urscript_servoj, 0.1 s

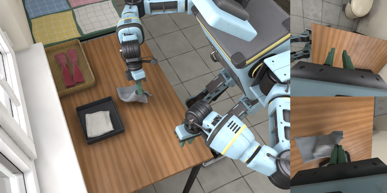R joints 111 31 -82 103 92 -73 -109, 493 -37 144, -1 40 -91, 1 91 40, 2. L joints 119 63 -87 128 86 -89 -24, 422 265 153, 10 -1 -100, 100 0 10, 25. Torso joints 378. Base. Camera 751 629 1148, -22 -52 -83, -92 39 0
servoj([1.9328, 0.5492, -1.4301, 1.8019, 1.6079, -1.2704, -1.9062]) # right
rq_move(250) # right
servoj([2.0701, 1.0918, -1.5244, 2.2412, 1.5069, -1.5596, -0.4249]) # left
rq_move(198) # left
set_torso([0.378])
set_base([0.000, 0.000, 0.0000])

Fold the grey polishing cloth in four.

servoj([1.8963, 0.4996, -1.4422, 1.7721, 1.5674, -1.2304, -1.8921]) # right
rq_move(255) # right
